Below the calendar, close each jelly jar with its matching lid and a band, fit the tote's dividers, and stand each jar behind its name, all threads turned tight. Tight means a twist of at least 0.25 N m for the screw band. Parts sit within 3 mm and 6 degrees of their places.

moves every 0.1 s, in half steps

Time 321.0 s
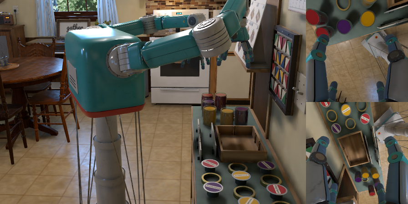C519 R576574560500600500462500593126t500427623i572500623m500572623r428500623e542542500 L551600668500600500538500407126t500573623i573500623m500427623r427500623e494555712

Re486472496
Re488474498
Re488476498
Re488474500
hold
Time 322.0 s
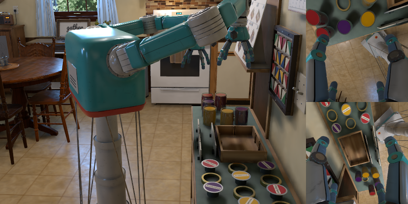C519 R576574560500600500462500593126t500427623i572500623m500572623r428500623e538535500 L552600668500600500538500407126t500573623i573500623m500427623r427500623e494555712

Re494490500
R498498500e490480502
Re488476502
Re488474504
Re488474504
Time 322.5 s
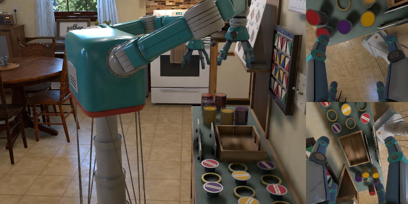C519 R576574560500600500462500593126t500427623i572500623m500572623r428500623e536530500 L552600668500600500538500407126t500573623i573500623m500427623r427500623e494555712

Re488476504
R498498500e488478504
hold
hold
hold
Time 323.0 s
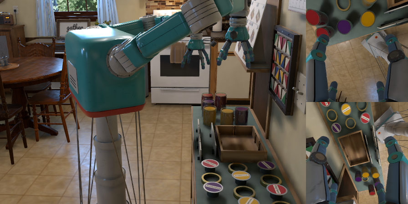C519 R576574560500600500462500593126t500427623i572500623m500572623r428500623e534525501 L552600668500600500538500407126t500573623i573500623m500427623r427500623e494555712

R496506512t500505500i495500500m500495500r505500500 L492498506500498500500
R495516528t500512500i488500500m500488500r512500500 L482498515500496500500
R493528544 L471498529500492500500
R494540556t500510499i490500499m500490499r510500499 L461496541500488500500
R492554570500498500500t500507499i490500499m500490499r510500499 L450496552500484500500
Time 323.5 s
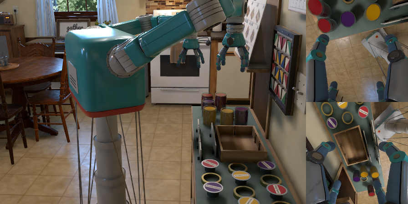C519 R575582571500600499462501592105t500441623i559500623m500559623r441500623e538525507 L545600675500600500544500410126t500573623i573500623m500427623r427500623e490555719

R493562582t500506500i496500500m500496500r504500500 L440498558500482500500
R491570590t500505500i495500500m500495500r505500500 L432498566500478500500
R491574594t500500501i495500500m500495500r505500500e539512583 L428496572500478500500
R491574594502500500500t500505501i481500499m500481499r519500499e537516589 L426498574500478502500
R491572594t500502500i498500500m500498500r502500500 L424498576500476502500
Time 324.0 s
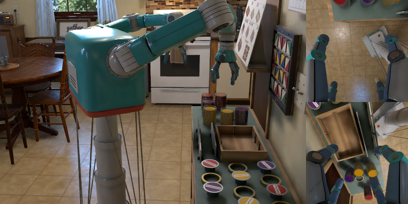C519 R573603596500600499461500592086t500447624i546500623m500546623r454500623e549529528 L527600695501600500562499421126t500573623i573500623m500427623r427500623e471555736

R491574594i497500500m500497500r503500500 L426496574500476502500
R491576594i508500500m500508500r493500500 L428496572500478500500
R491574594500498500500i505500500m500505500r495500500 L432498568500478500500
R491572594 L438498562500480502500
R491574594 L448496554500484502500
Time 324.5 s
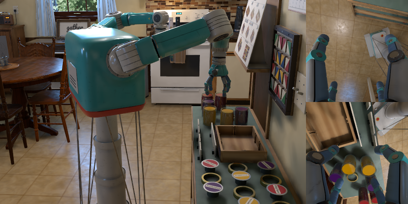C519 R571624623499600499460501592090t500448623i551500623m500551623r449500623e555541555 L509600714500600500577500436126t500573623i573500623m500427623r427500623e446553747

R491574592 L457496543500488500500
R491572588 L469498531500490500500
R493568582502498498500 L479498519
R494558568 L488496508500496500500
R496548552
